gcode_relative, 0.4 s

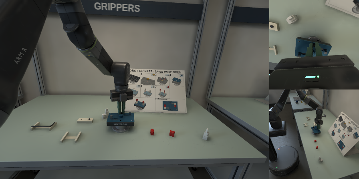R 578 -210 76, 0 1 -100, 38 -93 -1, 8. Base. Camera -1 -278 396, 95 0 -32, 1 -100 4

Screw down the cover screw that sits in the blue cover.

G91 G1 X0.3 Y-0.2 Z-0.1 A-0.2 B0.0 C-18.3 S23.4
